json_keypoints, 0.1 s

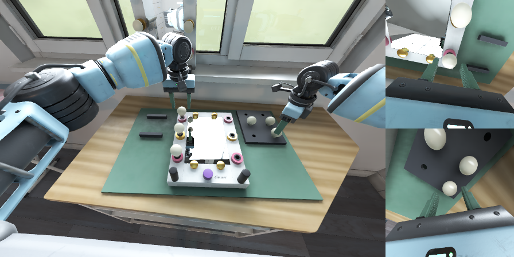R 596 -323 85, 0 -1 -100, 78 -62 1, 55. L 648 83 132, 0 0 -100, -3 100 0, 53. Base. Camera 219 5 461, 67 5 -74, 7 -100 0
{"right": {"points": [596.4, -321.9, 204.9, 567.0, -299.8, 84.6, 625.9, -346.7, 85.2]}, "left": {"points": [647.5, 82.8, 252.2, 646.3, 118.8, 132.1, 648.8, 46.3, 132.3]}, "base": [0.0, 0.0, 0.000]}

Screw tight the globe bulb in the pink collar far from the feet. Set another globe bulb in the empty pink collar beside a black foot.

{"right": {"points": [596.3, -322.1, 178.7, 566.8, -300.0, 58.4, 625.7, -346.9, 58.9]}, "left": {"points": [648.8, 82.5, 227.8, 647.7, 118.4, 107.7, 650.2, 45.9, 107.9]}, "base": [0.0, 0.1, 0.000]}
